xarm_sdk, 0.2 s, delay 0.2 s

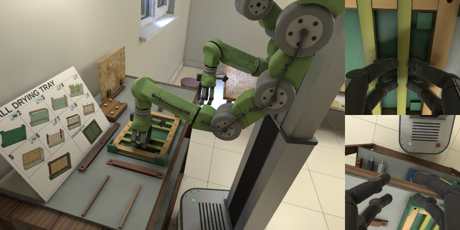R 193 -190 126, 0 0 -100, -7 100 0, 33, tips 18 -25 147, 18 24 147, -18 24 147, -18 -24 147. L 462 48 37, 1 1 -100, 25 97 1, 10, tips 19 13 146, 18 -13 146, -18 -13 146, -18 13 146. Base. Camera 390 749 665, -5 -83 -56, -100 -1 10
right.set_servo_cartesian([192.8, -189.7, 125.7, -179.9, 0.1, -176.0])
right.set_gripper_position(224)
right.move_thumb(18.4, -24.8, 146.7)
right.move_index(18.4, 24.5, 146.7)
right.move_middle(-18.4, 24.5, 146.7)
right.move_ring(-18.4, -24.5, 146.7)
left.set_servo_cartesian([461.5, 48.4, 37.1, 179.6, 0.3, 165.6])
left.set_gripper_position(69)
left.move_thumb(18.5, 13.2, 145.6)
left.move_index(18.4, -13.0, 145.7)
left.move_middle(-18.4, -13.1, 145.6)
left.move_ring(-18.4, 13.1, 145.8)
base.move(0.0, 0.0, 0.0)

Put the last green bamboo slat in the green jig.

right.set_servo_cartesian([237.6, -197.1, 122.1, -177.9, 1.0, -181.4])
right.set_gripper_position(135)
right.move_thumb(18.4, -18.4, 146.7)
right.move_index(18.4, 18.3, 146.7)
right.move_middle(-18.4, 18.3, 146.7)
right.move_ring(-18.4, -18.3, 146.7)
left.set_servo_cartesian([461.3, 48.4, 37.4, 179.6, 0.3, 165.5])
left.set_gripper_position(88)
left.move_thumb(18.5, 15.5, 145.9)
left.move_index(18.4, -14.1, 145.7)
left.move_middle(-18.4, -14.2, 145.6)
left.move_ring(-18.4, 14.2, 145.8)
